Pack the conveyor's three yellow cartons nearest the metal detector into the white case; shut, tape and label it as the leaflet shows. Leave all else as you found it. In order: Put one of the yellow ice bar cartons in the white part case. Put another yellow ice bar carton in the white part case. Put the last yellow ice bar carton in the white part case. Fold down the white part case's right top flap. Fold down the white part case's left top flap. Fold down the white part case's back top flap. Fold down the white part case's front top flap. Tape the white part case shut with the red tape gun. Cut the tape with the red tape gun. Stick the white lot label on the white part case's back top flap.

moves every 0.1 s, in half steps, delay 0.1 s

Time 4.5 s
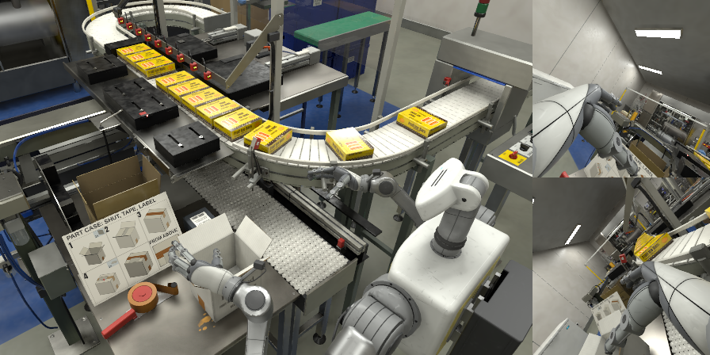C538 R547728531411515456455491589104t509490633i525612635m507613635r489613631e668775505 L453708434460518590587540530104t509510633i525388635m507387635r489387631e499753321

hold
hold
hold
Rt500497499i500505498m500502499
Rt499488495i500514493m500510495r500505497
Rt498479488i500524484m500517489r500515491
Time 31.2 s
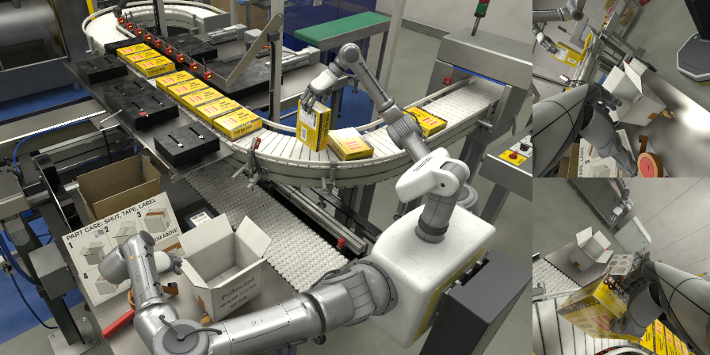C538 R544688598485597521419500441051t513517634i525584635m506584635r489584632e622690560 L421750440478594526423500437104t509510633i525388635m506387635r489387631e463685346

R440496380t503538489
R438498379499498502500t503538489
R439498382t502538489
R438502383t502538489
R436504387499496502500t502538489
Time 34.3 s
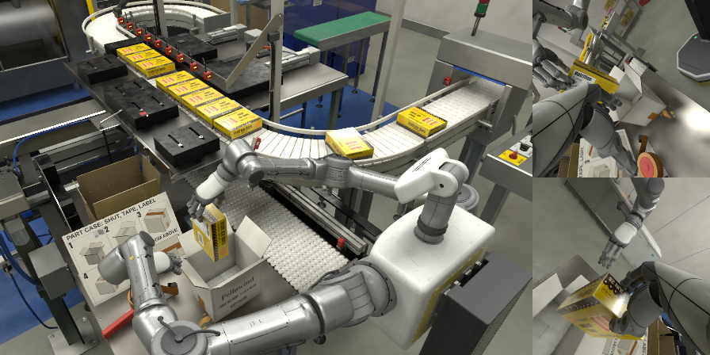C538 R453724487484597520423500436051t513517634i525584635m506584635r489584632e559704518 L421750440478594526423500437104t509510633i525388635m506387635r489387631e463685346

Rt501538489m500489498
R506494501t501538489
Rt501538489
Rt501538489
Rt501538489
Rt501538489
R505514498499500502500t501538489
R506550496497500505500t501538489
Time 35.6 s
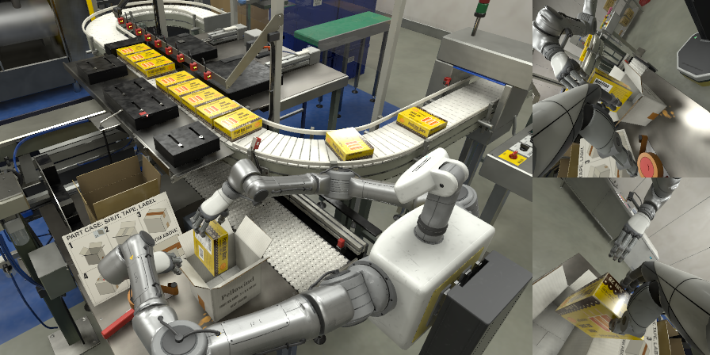C538 R454744487478596516424493436051t513517634i525584635m507584636r489584632e564720520 L421750440478594526423500437104t509510633i525388635m506387635r489387631e463685346

R509586500496500507500t501538489
R508588502495500506500t501538489
R508588502495500506500t501538489
R510588503496500507500t501538489
R510588503496500507500t501538489
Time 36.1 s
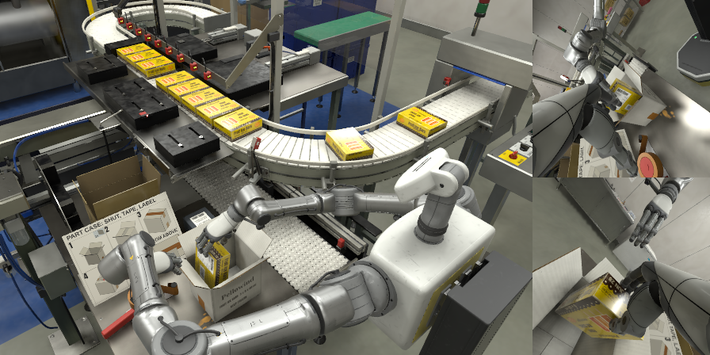C538 R455769486472595511424485437051t513517634i525584635m507584636r489584632e571737518 L421750440478594526423500437104t509510633i525388635m506387635r489387631e463685346

R508578502496500504500t501538489
R504562500498500504500t501538489
R504544497498500504500t501538489
R502530496t501538489
R502524496t501538489
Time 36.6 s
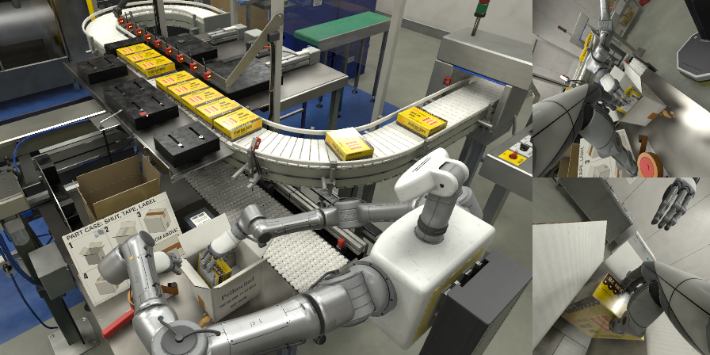C538 R455789487469595509425481437051t513517634i525584635m507584636r489584632e576748513 L421750440478594526423500437104t509510633i525388635m506387635r489387631e463685346

R499522497t501538489
R501518498t500520497i499489499m500494499r500497499
Rt500500501i500499500m500499500r500499500
Rt500499500i500501500m500501500r500501500
hold
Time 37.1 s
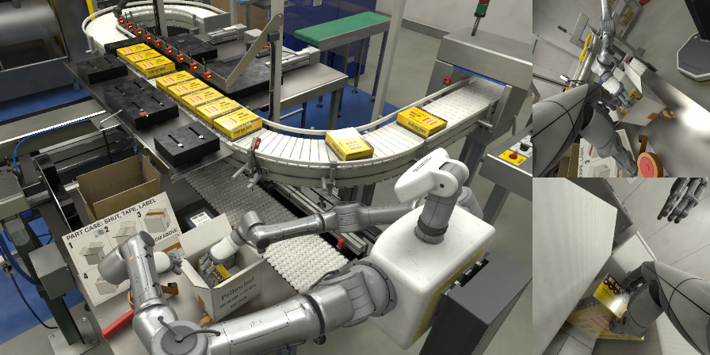C538 R455795486468594508425480437053t513515634i525584636m507584636r489584631e575749511 L421750440478594526423500437104t509510633i525388635m506387635r489387631e463685346

Rt500501499i500501500m500501500r500502500
Ri500501500m500501500
R503498499t500497500i500505500m500505500r500505500
Rt499495500i500507500m500507500r500506500
Rt499497500m500505499r500504500
Rt500500499i499502500m500501499
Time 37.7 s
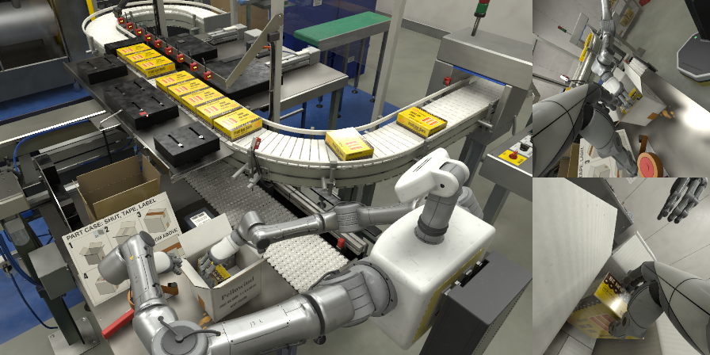C538 R455795486468594508425480437063t512511634i525590636m507590636r489590632e575749511 L421750440478594526423500437104t509510633i525388635m506387635r489387631e463685346

Rt500502500i499499500
Ri500497500m500499500
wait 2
R504480500m500499500r500499500
R506462501m500498500
R509446505
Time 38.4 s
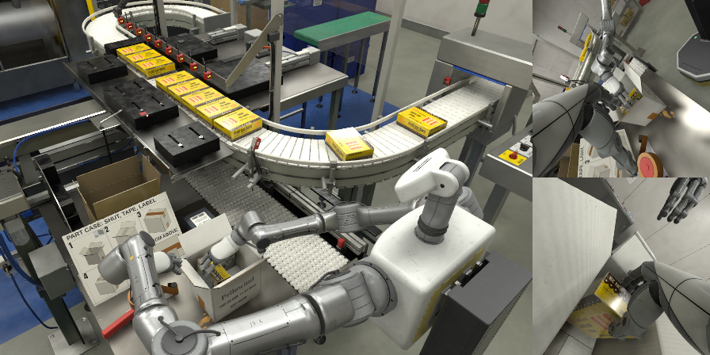C538 R455795486468594508425480437063t512512634i525590636m507591635r489591632e575749511 L421750440478594526423500437104t509510633i525388635m506387635r489387631e463685346

R511430510
R517404520
R523382525
R527370531
R528368532
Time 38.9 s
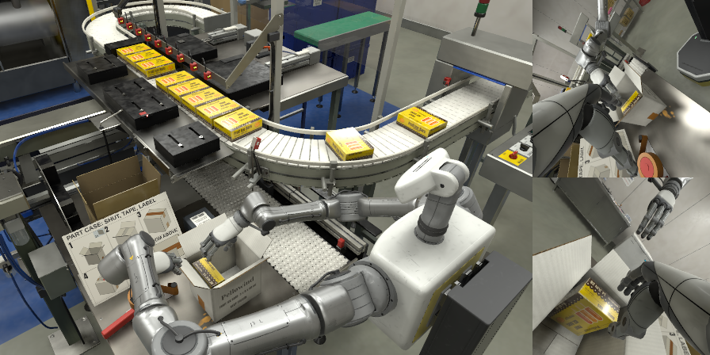C538 R458772490468594509425480437062t512512634i525590636m507589635r489591632e577742520 L421750440478594526423500437104t509510633i525388635m506387635r489387631e463685346

R529374535
R536382540501500498500t500498500i500502500m500502500r500502500
R545396552501502498500t499495500i500506500m500506500r500505500
R554410561501504498500t499492500i500509500m500509500r500508500
R566428574502504496500t498490500i500510500m500511500r500510500
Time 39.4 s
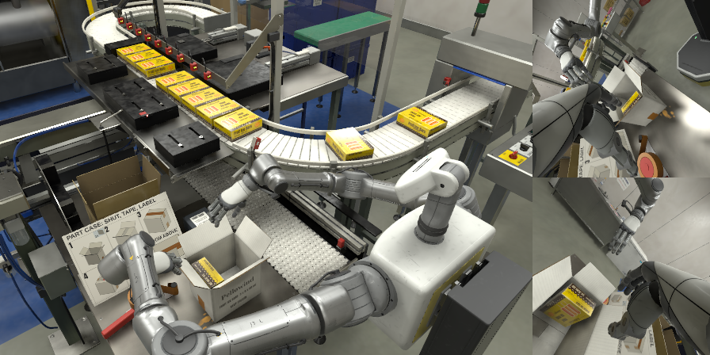C538 R466740501468594510424481438066t512510634i525592636m507592635r489593632e580727534 L421750440478594526423500437104t509510633i525388635m506387635r489387631e463685346

R575440583504506496500t498489500i500510500m500511500r500511500
R582452591504506496500t498489500i500510500m500511500r500511500
R586460595504506496500t498490499i499507500m500510500r500510499
R590466597504508496500t499490497i500510497m500510498r500510498
R592466598504508496500t499489495i500511495m500511496r500511496
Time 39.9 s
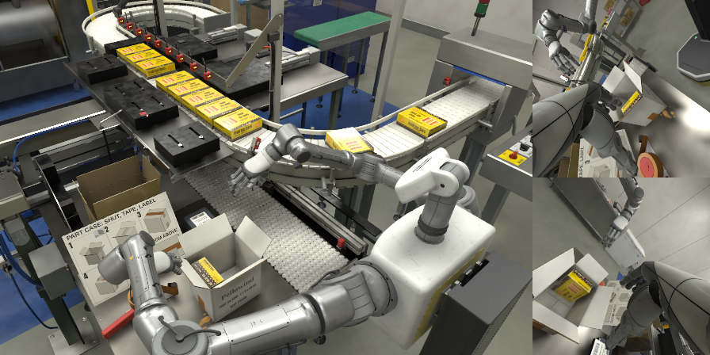C538 R486725524471594515421485441100t509493634i525609636m507609635r489610632e597719548 L421750440478594526423500437104t509510633i525388635m506387635r489387631e463685346

R593468594503508495500t499488494i500512493m500511494r500510495
R595470591503508495500t499489494i500512493m500511493r500511493
R599474588504508496500t499488495i500511492m500511492r500510493
R602476586504506496500t499489494i500511492m500511492r500507494
R604480582504506496500t499490493i500510492m500510492r500507494
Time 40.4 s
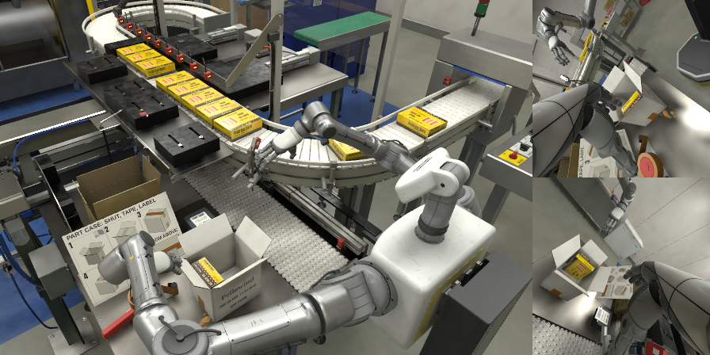C538 R511717549475594521416489446104t507476626i525626626m507626627r489627623e620714557 L421750440478594526423500437104t509510633i525388635m506387635r489387631e463685346

R608482579504508496500i500507494r500508493
R612486575504508496500t500498497
R614490571504508496500t500499498
R616492568504508496500
R620496563504508496500
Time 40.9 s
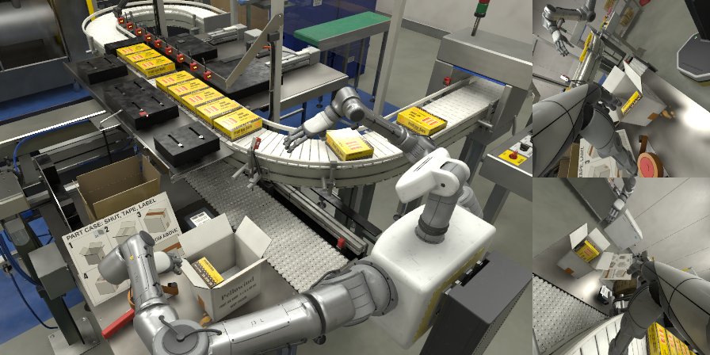C538 R540713570478594527413494452104t506465619i525636618m507636619r489637615e646710559 L421750440478594526423500437104t509510633i525388635m506387635r489387631e463685346

R624498561504508496500
R625500559503508495500
R625500559503508495500
R623500558504508496500
R611500552504508497500
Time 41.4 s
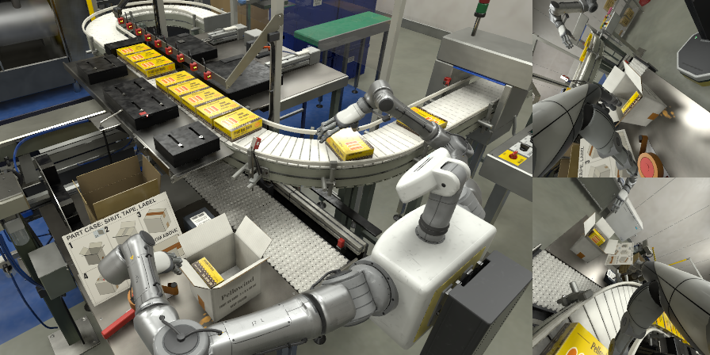C538 R569712585483593531410498457104t506465618i525636618m507636619r489637614e673706554 L421750440478594526423500437104t509510633i525388635m506387635r489387631e463685346

R595500543502506496500
R567500532502504496500e539482481
R542500519502504496500
R522500509
R512500504
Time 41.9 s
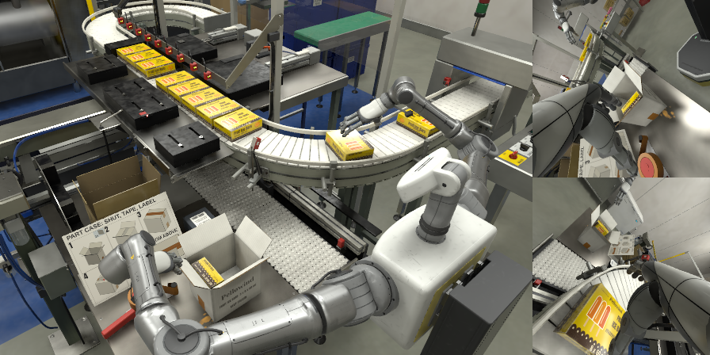C538 R594712597486593535408501462104t506465618i525636618m507636619r489637614e687701548 L421750440478594526423500437104t509510633i525388635m506387635r489387631e463685346

hold
hold
hold
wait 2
R499498497
hold
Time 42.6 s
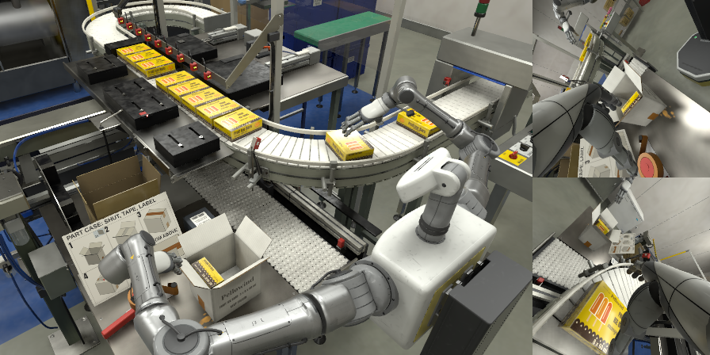C538 R595712598487593535407502462104t506465618i525636618m507636619r489637614e688701547 L421750440478594526423500437104t509510633i525388635m506387635r489387631e463685347

hold
R502500496
hold
R503504499
R501530498
R498560499
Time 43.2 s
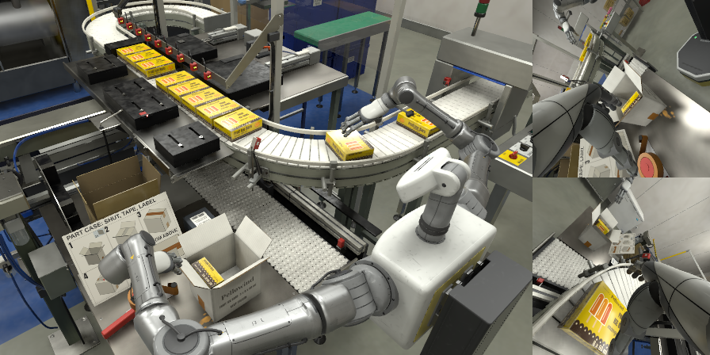C538 R594713597487593535407502462104t506465618i525636618m507636619r489637614e688701547 L421750440478594526423500437104t509510633i525388635m506387635r489387631e463685346

R500574500
R503572499
R502558496
R502540496t500502501i500499502m499498502r500498502
R502522496t500504504i500496504m499495504r500495504
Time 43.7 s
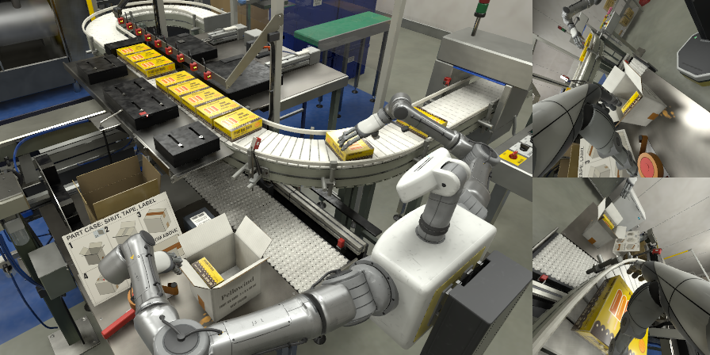C538 R594730598487593535407502462104t506465618i525636618m507636619r489637614e690710545 L421750440478594526423500437104t509510633i525388635m506387635r489387631e463685346

R503508499t500504505i500495504m500495504r500495504
R503502499t500504505i500493505m500495504r500495504
Rt500505504i500494504m500495504r500496504
R501502498t501505503i500495504m500495504r500496504
Ri500501499m500495504r500495504
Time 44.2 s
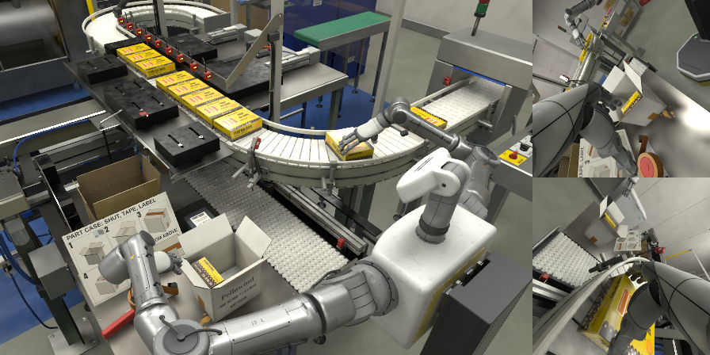C538 R594734597487593535407502462104t506471624i525630623m506630624r489630620e691711544 L421750440478594526423500437104t509510633i525388635m506387635r489387631e463685346

R503504499m500495504r500494504
Rt500501500m500500499r500494504
R503502499t500501500m500500499r500495503
R503502499t500503500r500495503
R504504497t501504501r500499500
